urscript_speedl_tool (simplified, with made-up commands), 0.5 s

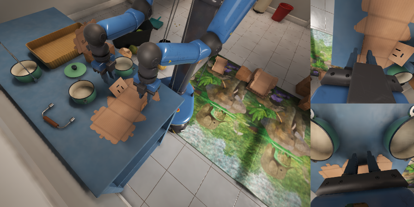R -171 539 465, 6 100 -3, 52 -1 86, 30. L 9 509 348, 0 100 -1, -86 0 51, 30. Base. Camera 593, 9 85 53, 99 -10 0

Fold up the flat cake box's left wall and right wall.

right: speedl(in_tool([0.000, 0.000, 0.000, 0.00, 0.00, 0.00]), a=5)
right: rq_move(174)
left: speedl(in_tool([0.001, 0.005, 0.058, 0.00, 0.00, -0.03]), a=5)
left: rq_move(174)
set_base([0.000, 0.000, 0.000])
